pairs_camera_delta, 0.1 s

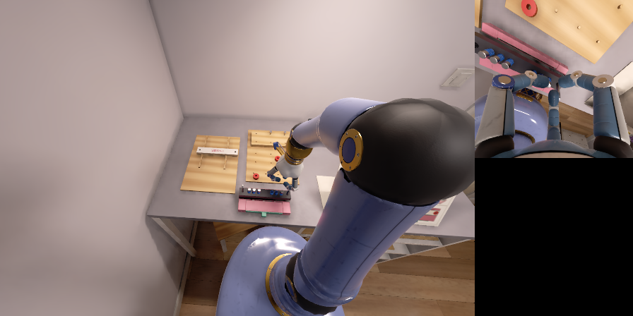R 174 89 689, -3 59 80, 100 8 -3, 18, tips 0 -17 132, 14 8 133, -15 8 132. Base. Head 5 52. Camera 704, 0 -62 -78

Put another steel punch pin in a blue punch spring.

position x=+1 y=-43 z=+39 rotation rx=+0.2 ry=+0.4 rz=-0.4 grip=-1 thumb thumb_x=+0 thumb_y=+1 thumb_z=+0 index index_x=+0 index_y=+0 index_z=+0 middle middle_x=+0 middle_y=+0 middle_z=+0 | base forward=+0 left=+0 turn_left=+0.0 | head pan=+0.0 tilt=-0.1
